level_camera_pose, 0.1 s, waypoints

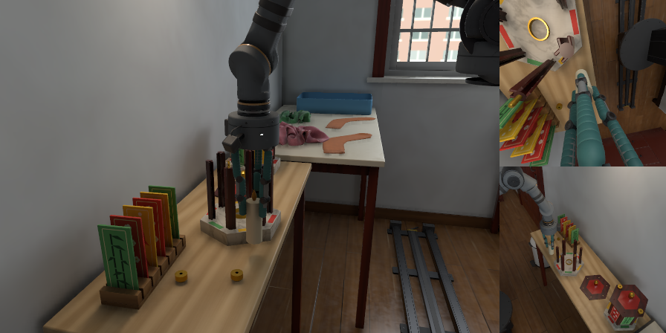R 5 337 751, -1 100 0, 97 0 25, 33. Base. Camera 1214, 0 31 95, 100 1 0
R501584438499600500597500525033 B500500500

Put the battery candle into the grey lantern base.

R501584438499600500597501525028 B500501500
